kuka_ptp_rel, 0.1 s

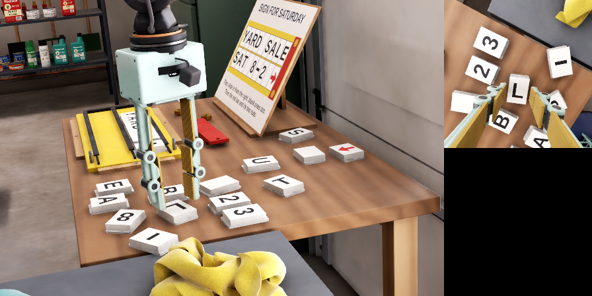R joints 21 45 105 1 30 49, 742 -276 49, -1 1 -100, -95 -33 0, 52. Torso joints 69. Camera 587 -1341 456, 21 93 -30, 96 -25 -9

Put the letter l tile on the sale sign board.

GRIP(51.2)
